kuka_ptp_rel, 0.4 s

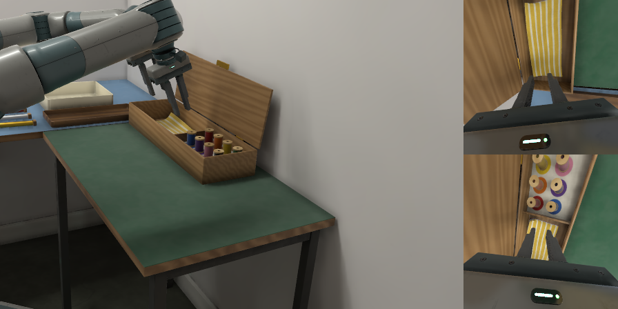R joints 109 -4 -111 73 -85 69 -16, 712 121 893, 35 0 -94, -94 -3 -35, 29. L joints 89 49 -79 96 76 -86 -42, 722 328 902, 35 -1 -94, -94 -5 -35, 36. Torso joints 568. Base. Camera -29 -1290 1382, 52 77 -37, 84 -53 8

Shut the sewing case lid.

R: PTP_REL {A1 3.14, A2 7.60, A3 -0.28, A4 13.53, A5 -1.93, A6 -0.50, A7 -1.29}
R: GRIP(32.9)
L: PTP_REL {A1 1.68, A2 -0.18, A3 2.18, A4 1.90, A5 0.38, A6 -2.32, A7 11.97}
L: GRIP(49.1)
